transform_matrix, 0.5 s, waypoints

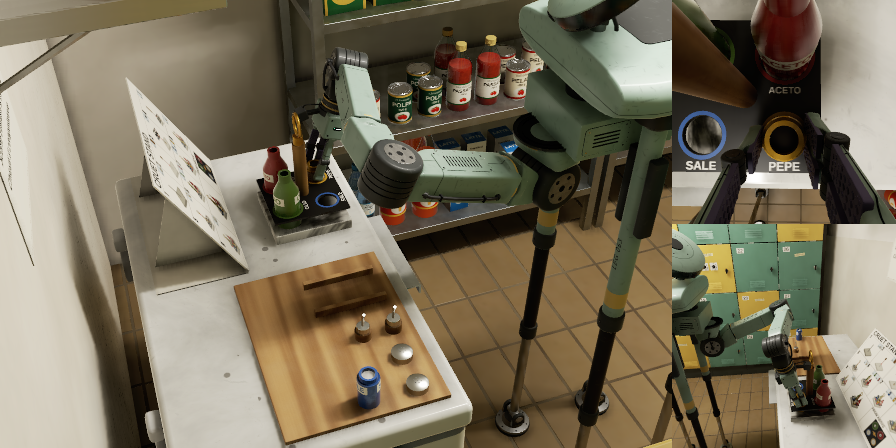R 602 -308 89, 34 1 -94, 0 -100 -1, 39. Camera 982 1162 1181, -21 -74 -64, -95 31 -4
matrix: 0.942 0.004 0.336 0.602 0.001 -1.000 0.010 -0.308 0.336 -0.010 -0.942 0.089; gripper: 0.039

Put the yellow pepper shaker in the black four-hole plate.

gripper: 0.054
